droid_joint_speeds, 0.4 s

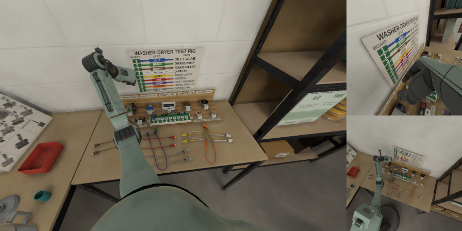R joints -14 59 83 -38 -107 93, 839 58 1141, 63 16 -76, 7 -99 -15, 15, tips 19 33 149, 20 80 150, 8 53 89, -13 49 79. Torso joints 535. Base. Head -17 46. Camera 107 -24 1516, 67 -20 -72, -29 -96 0

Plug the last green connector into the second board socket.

[0.24, -0.05, 0.28, 0.67, 0.03, -1.39, 0.87, 0.000, 0.000, 0.000, 0.000, 0.000, 0.000, 0.000, 0.000, 0.000, 0.000, 0.000, 0.000, 0.000, 0.000, 0.000, 0.000, 0.00, 0.00]
